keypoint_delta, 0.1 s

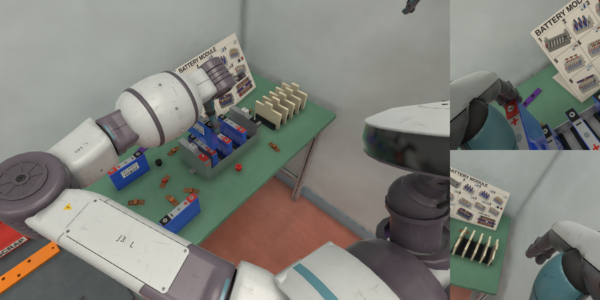R 575 305 760, 0 100 0, -50 0 87, 119, tips 21 -13 152, 30 130 154, 6 130 155. L -97 594 667, 0 100 1, 70 0 -72, 119, tips 22 27 145, 30 -138 149, 6 -136 151. Base. Camera 850, -1 75 66, 100 2 0

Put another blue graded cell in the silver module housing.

R501499499499501501499501501t500500500 L518531531500501503500499502t497485504i499522506m500516503 B500500500
